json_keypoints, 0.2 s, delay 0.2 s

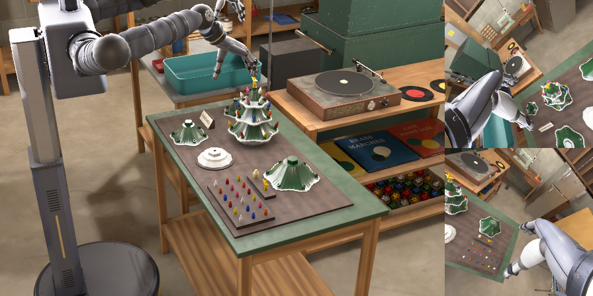R 478 -382 1307, 0 0 -100, 100 0 0, 96, tips 15 -12 123, 21 106 124, 4 106 125, -13 107 122, -28 104 102. L 630 85 1308, 0 0 -100, -100 0 0, 96, tips 15 12 123, 21 -106 124, 4 -106 125, -13 -107 122, -28 -104 102. Base. Camera -106 -1931 2037, 28 81 -52, 94 -34 -1
{"right": {"points": [478.2, -381.4, 1426.7, 419.9, -381.6, 1306.9, 535.9, -381.5, 1306.6], "thumb": [14.9, -12.0, 123.1], "index": [21.1, 105.6, 124.2], "middle": [3.9, 106.3, 125.3], "ring": [-12.5, 106.7, 121.6], "little": [-28.2, 104.4, 102.2]}, "left": {"points": [630.1, 85.5, 1427.7, 571.8, 85.3, 1307.8, 687.8, 85.3, 1307.6], "thumb": [15.1, 12.0, 123.1], "index": [21.1, -105.7, 124.2], "middle": [4.0, -106.2, 125.3], "ring": [-12.5, -106.9, 121.5], "little": [-28.1, -104.4, 102.2]}, "base": [0.0, 0.0, 0.000]}

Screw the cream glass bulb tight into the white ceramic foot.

{"right": {"points": [475.1, -383.2, 1427.3, 417.1, -383.2, 1307.3, 533.1, -383.2, 1307.3]}, "left": {"points": [629.3, 82.4, 1428.9, 571.2, 82.4, 1308.9, 687.2, 82.4, 1308.8]}, "base": [-0.1, 0.0, 0.021]}
